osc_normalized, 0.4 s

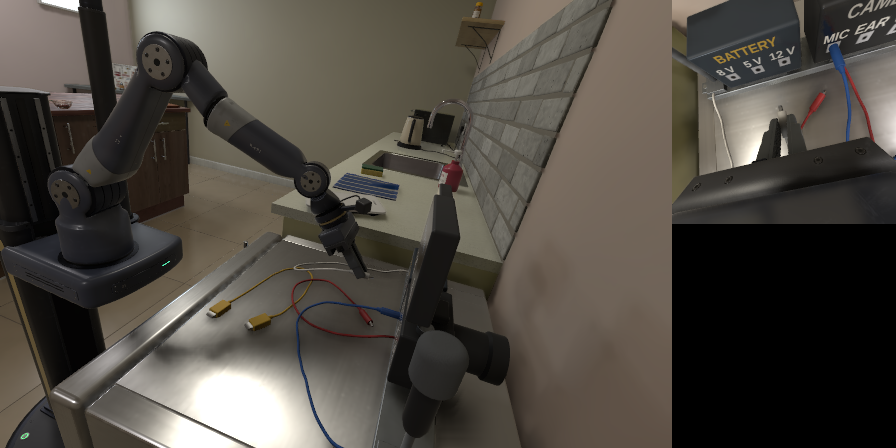R 700 117 1031, 59 5 -80, 7 -100 0, 12. Base. Camera 795 -465 1386, -25 88 -40, 93 33 15

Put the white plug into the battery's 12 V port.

[0.259, -0.105, -0.009, -0.003, 0.004, -0.039, 1.00, 0.000, 0.000, 0.000]
